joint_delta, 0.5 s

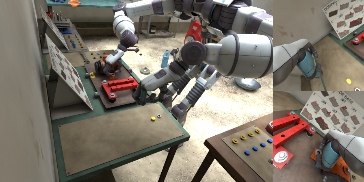R joints 90 45 -90 123 28 -74 78, 620 -66 34, 0 0 -100, 99 14 0, 11, tips 24 35 133, 26 78 135, 8 54 86. L joints 108 83 -91 119 61 -52 42, 649 417 175, 0 0 -100, -100 9 0, 16, tips 24 -33 133, 26 -84 135, 9 -54 93. Torso joints 453. Base. Camera 979 856 608, -42 -70 -57, -89 44 12

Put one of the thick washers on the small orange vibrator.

R491499498494490506501498t500501499i500498499m500500500 L500500500500500500500499t500500500i500500500m500500499
